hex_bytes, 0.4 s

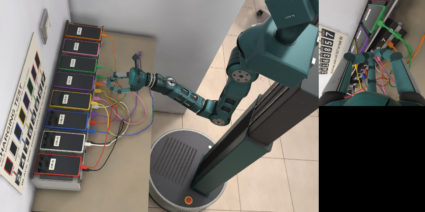R -26 1091 692, -93 36 2, 36 93 -1, 4, tips 0 -3 147, 12 7 152, -11 6 152. Base. Camera 1228, 15 87 47, 99 -17 0

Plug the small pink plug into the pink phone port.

B336526B28167A37D3FFF800800800800800800800800800800800800
